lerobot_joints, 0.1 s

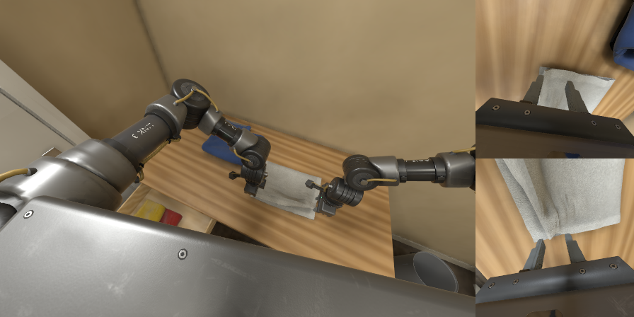R joints 81 37 -124 119 -57 -32 87, 399 -272 865, 13 -3 -99, 97 -19 13, 40. L joints 81 -2 -121 99 -58 -24 89, 422 0 864, 16 -9 -98, 97 -18 17, 44. Torso joints 849. Base. Head 12 56. Camera 120 15 1532, 55 12 -83, 21 -98 0
{"right_j1.pos": 81.4, "right_j2.pos": 37.5, "right_j3.pos": -124.1, "right_j4.pos": 119.1, "right_j5.pos": -56.9, "right_j6.pos": -31.8, "right_j7.pos": 87.3, "right_grip.pos": 36, "left_j1.pos": 80.9, "left_j2.pos": -2.1, "left_j3.pos": -120.6, "left_j4.pos": 99.4, "left_j5.pos": -57.9, "left_j6.pos": -23.7, "left_j7.pos": 88.6, "left_grip.pos": 40, "t1.pos": 848.7, "forward.pos": 0.0, "left.pos": 0.0, "turn_left.pos": 0.0, "pan.pos": 12.0, "tilt.pos": 56.1}

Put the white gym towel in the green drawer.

{"right_j1.pos": 83.5, "right_j2.pos": 37.9, "right_j3.pos": -123.4, "right_j4.pos": 119.8, "right_j5.pos": -58.6, "right_j6.pos": -27.9, "right_j7.pos": 88.0, "right_grip.pos": 36, "left_j1.pos": 82.3, "left_j2.pos": -1.0, "left_j3.pos": -119.2, "left_j4.pos": 101.4, "left_j5.pos": -58.4, "left_j6.pos": -22.4, "left_j7.pos": 89.3, "left_grip.pos": 42, "t1.pos": 848.7, "forward.pos": 0.0, "left.pos": 0.0, "turn_left.pos": 0.0, "pan.pos": 12.1, "tilt.pos": 55.9}
